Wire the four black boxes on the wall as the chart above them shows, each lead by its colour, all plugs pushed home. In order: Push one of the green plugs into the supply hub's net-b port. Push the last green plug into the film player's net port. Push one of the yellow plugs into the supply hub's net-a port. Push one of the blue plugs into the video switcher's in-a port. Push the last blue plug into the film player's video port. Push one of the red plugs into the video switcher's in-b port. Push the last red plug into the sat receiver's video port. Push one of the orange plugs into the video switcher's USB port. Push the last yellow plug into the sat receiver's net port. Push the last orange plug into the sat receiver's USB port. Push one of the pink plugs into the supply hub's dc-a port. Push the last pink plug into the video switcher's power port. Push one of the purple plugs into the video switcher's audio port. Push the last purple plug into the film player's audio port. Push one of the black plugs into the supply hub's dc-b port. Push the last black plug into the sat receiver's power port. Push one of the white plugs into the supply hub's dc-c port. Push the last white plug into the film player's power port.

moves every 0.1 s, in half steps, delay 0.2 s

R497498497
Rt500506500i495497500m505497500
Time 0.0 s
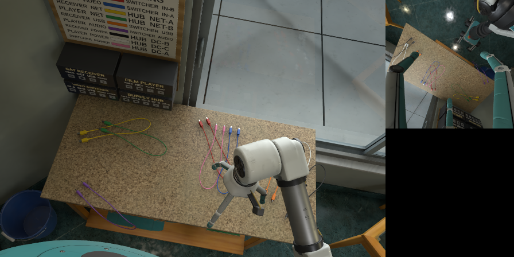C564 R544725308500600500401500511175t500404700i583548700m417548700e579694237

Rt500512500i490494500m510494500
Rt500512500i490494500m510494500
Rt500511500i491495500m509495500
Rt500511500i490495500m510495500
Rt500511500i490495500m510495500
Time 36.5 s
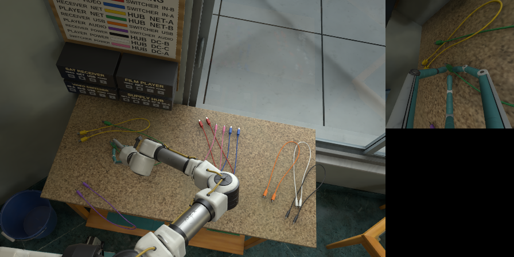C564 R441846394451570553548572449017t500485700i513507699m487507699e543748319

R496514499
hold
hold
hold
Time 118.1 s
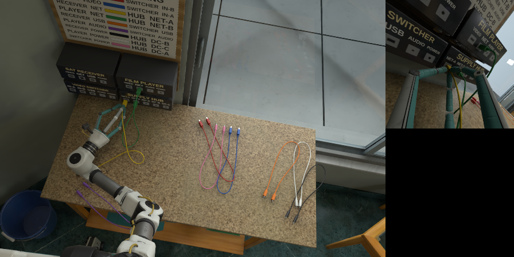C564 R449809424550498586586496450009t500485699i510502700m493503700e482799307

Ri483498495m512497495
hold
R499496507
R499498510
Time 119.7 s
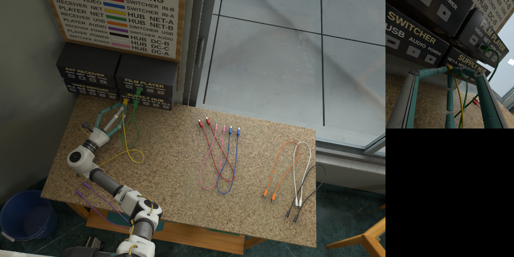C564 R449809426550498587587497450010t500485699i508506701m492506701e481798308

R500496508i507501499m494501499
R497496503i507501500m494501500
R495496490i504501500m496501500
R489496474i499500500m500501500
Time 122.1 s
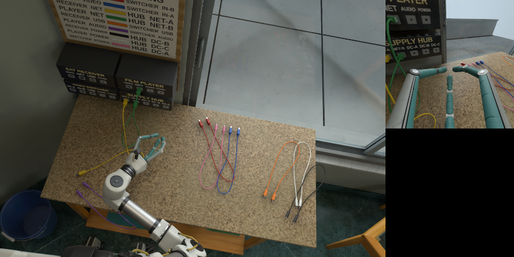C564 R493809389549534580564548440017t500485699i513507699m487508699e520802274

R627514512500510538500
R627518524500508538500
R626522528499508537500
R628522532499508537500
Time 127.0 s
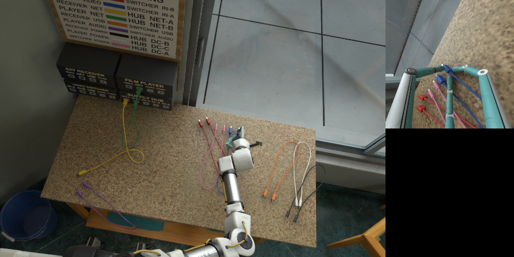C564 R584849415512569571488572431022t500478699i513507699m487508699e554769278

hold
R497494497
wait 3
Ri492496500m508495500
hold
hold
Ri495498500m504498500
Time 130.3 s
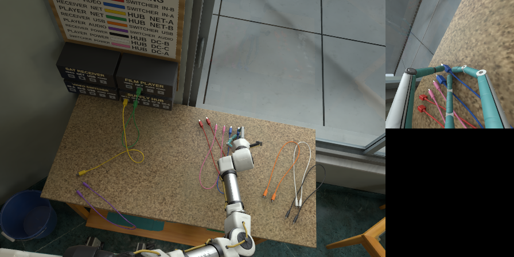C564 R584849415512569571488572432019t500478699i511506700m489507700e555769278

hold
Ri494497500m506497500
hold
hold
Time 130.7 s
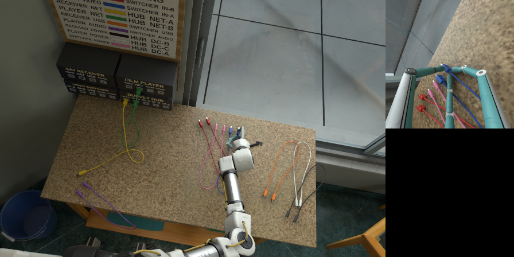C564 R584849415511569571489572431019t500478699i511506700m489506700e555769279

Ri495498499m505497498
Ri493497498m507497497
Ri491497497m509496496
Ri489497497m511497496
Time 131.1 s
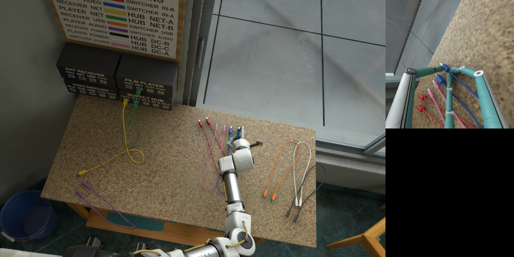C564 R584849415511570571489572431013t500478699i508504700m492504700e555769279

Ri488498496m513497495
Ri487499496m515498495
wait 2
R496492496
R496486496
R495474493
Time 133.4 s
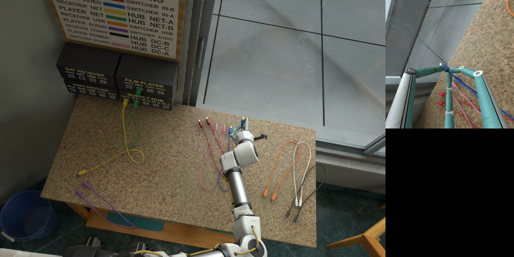C564 R584824416515565574487576436012t500478699i507502700m492502700e561760273

R500370530517512496500e502490510
R499368516515514495500
R496370502517516494500
R495368490517518494500
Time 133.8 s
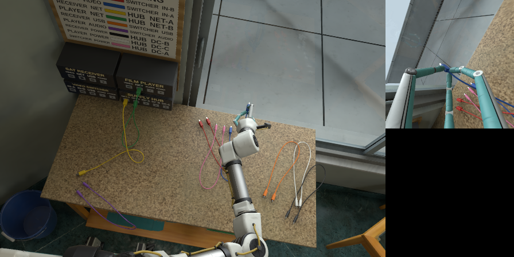C564 R585802423522558579484582445012t500478699i507502700m493503700e562759274

R494368483517518494500
R493368480517518494500e508486491
R492370479515518492500
R492374479515518492500
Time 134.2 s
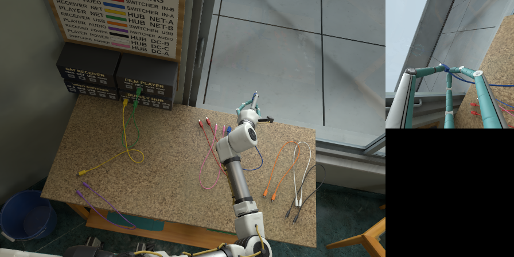C564 R586778422532549581482587455012t500478699i507502700m493503700e563755272

R492378479515518492500
R490384478514518494500
R492386479512518492500
R492388479512516492500e498492523
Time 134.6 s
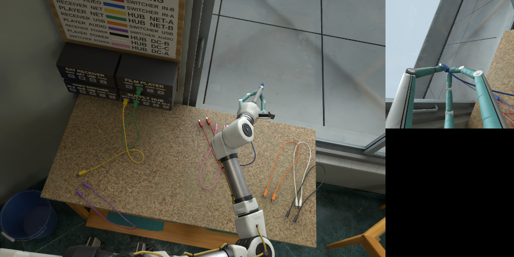C564 R586756418543540581481592465012t500478699i507502700m493503700e564753272

R491388481511516491500
R489390479512516492500
R489390479511516491500
R489390479511516491500
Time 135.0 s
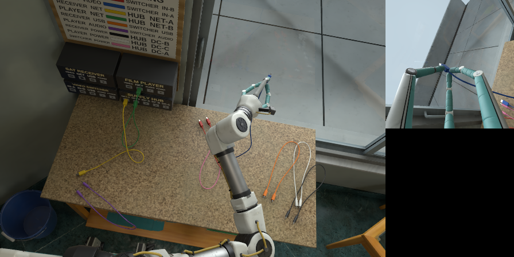C564 R585736415553532579482595474012t500478699i507502700m493503700e564751276

R489388479512516490500
R489390479512518490500
R489390479511518491500
R488390481511516491500
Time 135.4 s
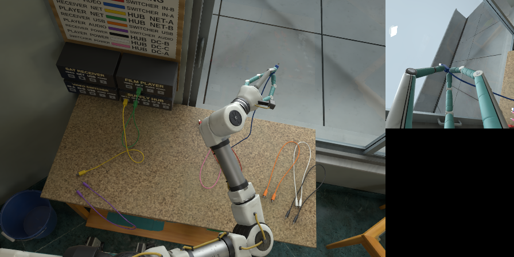C564 R585717411562523575485597482012t500478699i507502700m493503700e563748283

R488390481509516490500
R489396479511516488500
R489400479514514488500
R488420481519510488500
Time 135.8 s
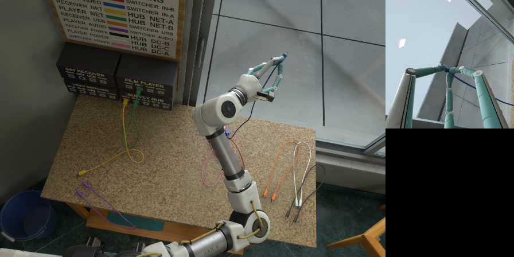C564 R584698408570515570489599489012t500478699i507502700m493503700e561745292

R488442481524506489500e499508499
R491466483524502489500
R492482488521500492500
R494490492514500494500
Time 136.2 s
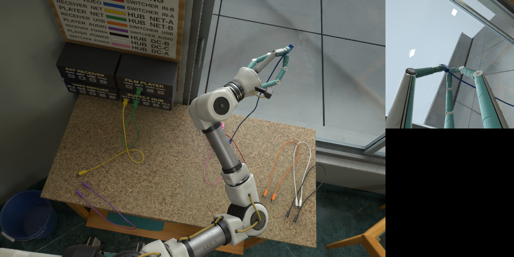C564 R583684404575503567495600501012t500478699i507502700m493503700e559742297

hold
R497496497
hold
hold
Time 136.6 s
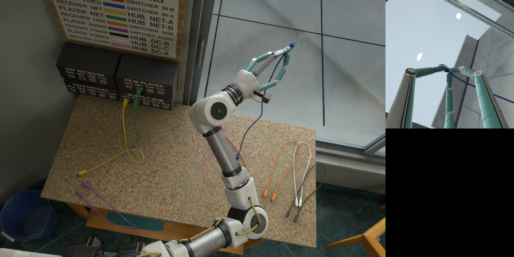C564 R582682403574495567498600509012t500478699i507502700m493503700e560744295

hold
hold
hold
hold
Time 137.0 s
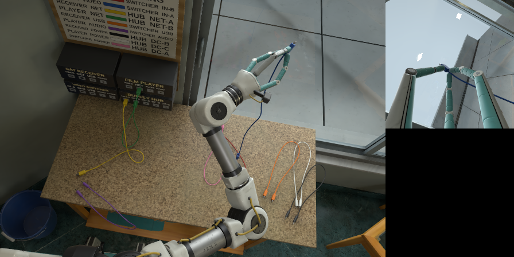C564 R583682403575495567498600509012t500478699i507502700m493503700e560744295

hold
hold
hold
hold
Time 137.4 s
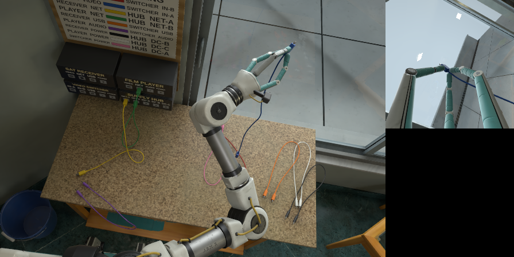C564 R583682403575495567498600509012t500478699i507502700m493503700e560744295

hold
hold
hold
hold
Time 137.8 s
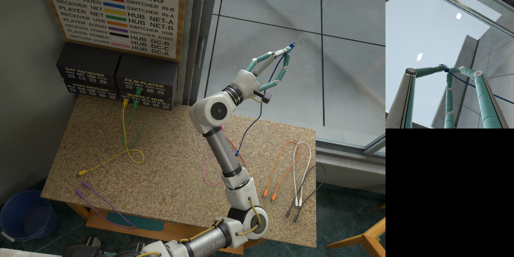C564 R583682403575495567498600509012t500478699i507502700m493503700e560744295

hold
hold
hold
hold
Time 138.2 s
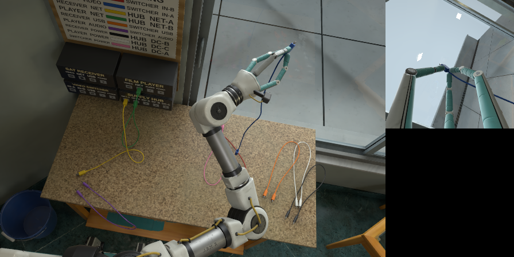C564 R583682403575495567498600509012t500478699i507502700m493503700e560744295

hold
hold
hold
hold
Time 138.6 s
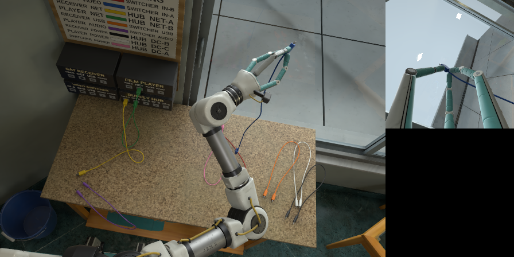C564 R583682403575495567498600509012t500478699i507502700m493503700e560744295

hold
hold
hold
hold
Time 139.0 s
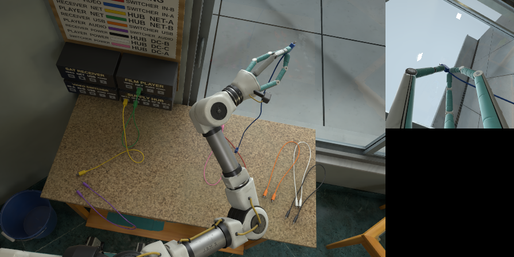C564 R583682403575495567498600509012t500478699i507502700m493503700e560744295

hold
hold
hold
hold
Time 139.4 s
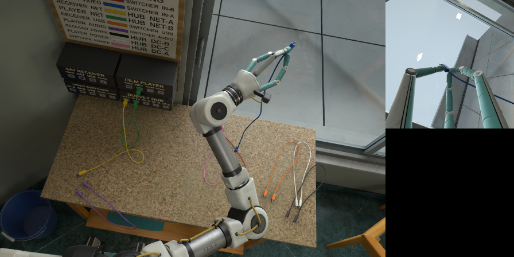C564 R583682403575495567498600509012t500478699i507502700m493503700e560744295

hold
hold
hold
hold
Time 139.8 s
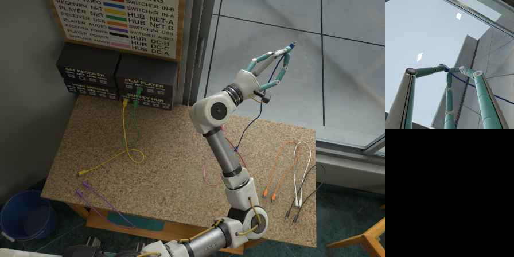C564 R583682403575495567498600509012t500478699i507502700m493503700e560744295

hold
hold
hold
hold
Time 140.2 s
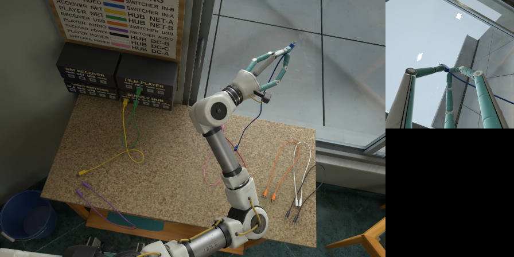C564 R583682403575495567498600509012t500478699i507502700m493503700e560744295

hold
hold
hold
hold
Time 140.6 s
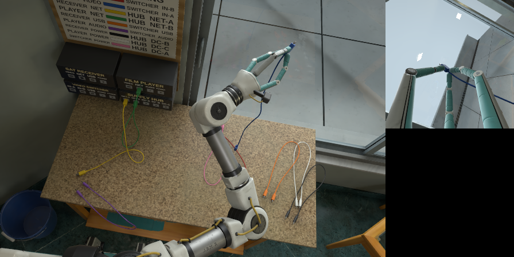C564 R583682403575495567498600509012t500478699i507502700m493503700e560744295

hold
hold
hold
hold
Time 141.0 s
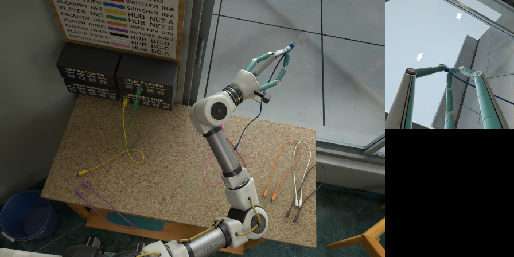C564 R583682403575495567498600509012t500478699i507502700m493503700e560744295

hold
hold
hold
hold
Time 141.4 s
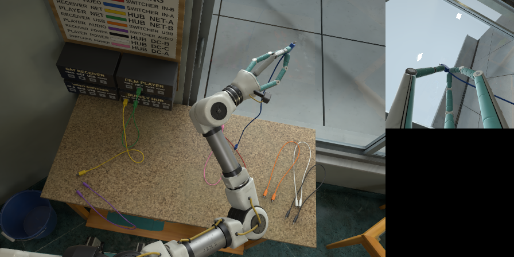C564 R583682403575495567498600509012t500478699i507502700m493503700e560744295

hold
hold
R484496485504498498500
R470494473508496497500
R451492453517496494500
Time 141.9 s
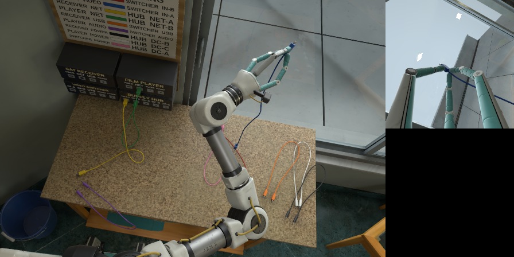C564 R582682403574495567498600509012t500478699i507502700m493503700e560744295

R438490438521494492500
R426492427525494490500
R421494423528494487500
R418496420530492484500
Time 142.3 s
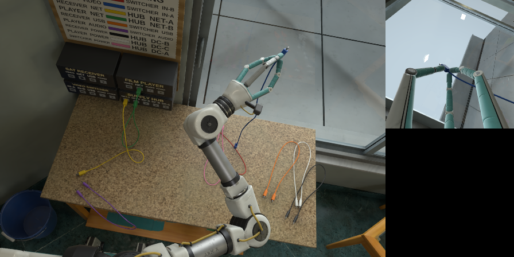C564 R574681395572486568501598519012t500478699i507502700m493503700e561746290

R418500420533490481500
R418504420534490480500
R421506420537490477500
R421508423536488476500
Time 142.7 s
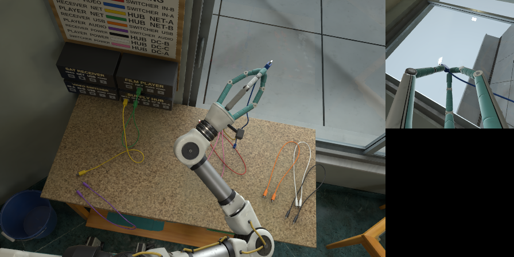C564 R561680381566467567509593537012t500478699i507502700m493503700e564750279

R421508423537488474500
R420506422537488474500
R418508423537488474500
R421510426534486474500
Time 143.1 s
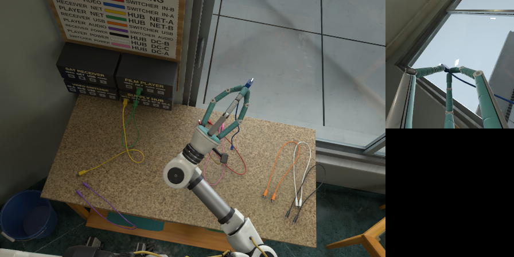C564 R547680367556444562517580557012t500478699i507502700m493503700e566751266

R423516427533482473500
R423522427528478472500
R424530429523474472500
R425534431518470471500
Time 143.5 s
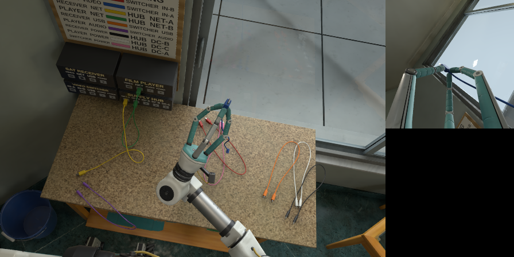C564 R533682353540425553522564574012t500478699i507502700m493503700e568749257

R425536434517468469500
R426536441513466471500
R431536451512466475500
R434530472505464486500
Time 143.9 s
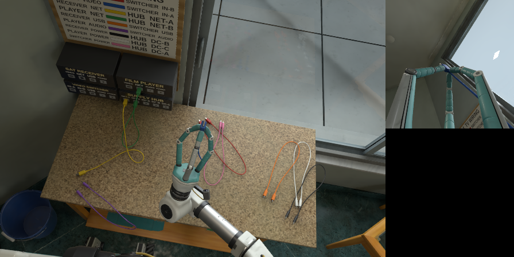C564 R519687340517414549517551584012t500478699i507502700m493503700e572730250

R437528494501462496500
R441522517495460506500
R445520531491460510500
R445518539488460513500
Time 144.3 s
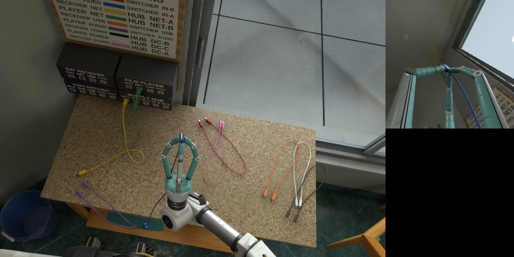C564 R507693336500412548501548588012t500478699i507502700m493503700e572724249

R447520544487458515500e489564506
R447520544485458513500e486552512
R447520544485458513500e489540515
R447518544485458513500e488540516
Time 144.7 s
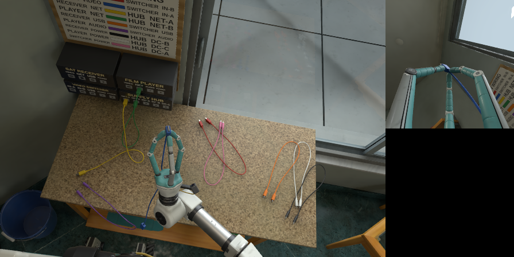C564 R498697343495416553476553581012t500478699i507502700m493503700e569743249

R448518542485458513500
R448518542485458513500
R448518542485458513500
R448518542485458516500
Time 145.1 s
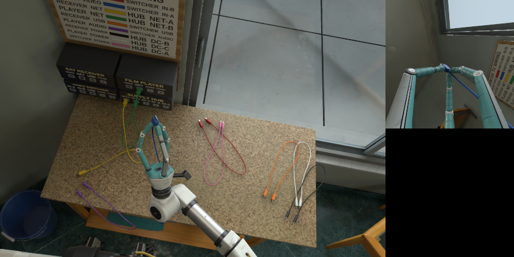C564 R489701351488420558452556567012t500478699i507502700m493503700e566754252

R447518544485458516500
R447516544482460516500
R447514544480462517500
R447512544477464517500
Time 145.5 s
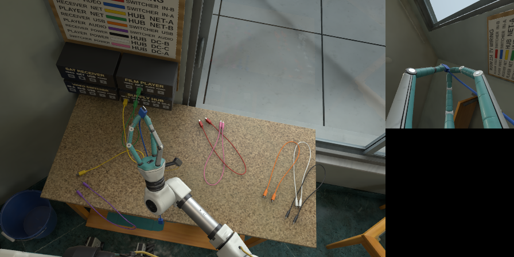C564 R479704359481423561431555547012t500478699i507502700m493503700e562762258

R445510542475466518500
R444510544475466518500
R444510544474466520500
R445510545474466520500
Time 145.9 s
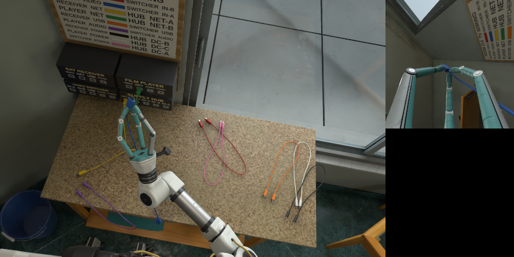C564 R470707367475430566417551523012t500478699i507502700m493503700e558769265

R445510545474466520500
R445510545473466518500
R445512545473468518500
R444518544473468518500e482508538
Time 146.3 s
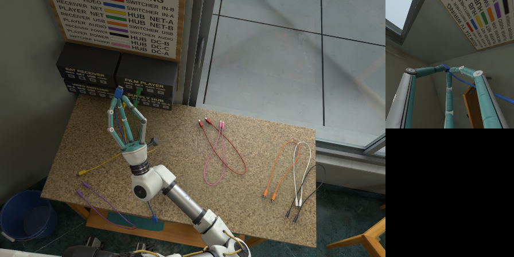C564 R460710376469437571409542497012t500478699i507502700m493503700e552775272

R443528545473470518500e480510536
R440548545470472516500
R437566545465476514500
R434582546462478512500
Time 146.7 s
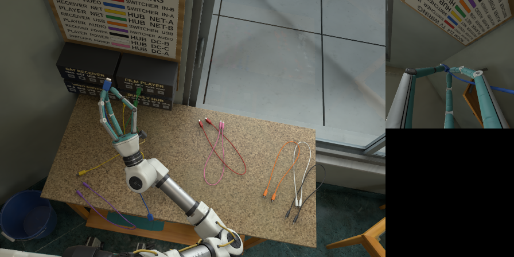C564 R450715384461445574408529474012t500478699i507502700m493503700e548778280

R433590547461478510500
R433594547461480510500e469522523
R433596547461480510500e469518526
R433598547464484507500e467518527
